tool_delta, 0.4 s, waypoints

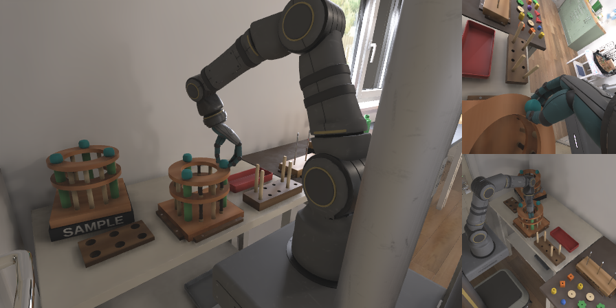R -10 271 681, -22 98 2, 97 22 -7, 21, tips 12 22 105, 20 55 106, 5 56 105. Base. Camera 442, 1 34 94, 100 -3 0

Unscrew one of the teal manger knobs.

R501499500500473379485t501514496i499492498m500494498
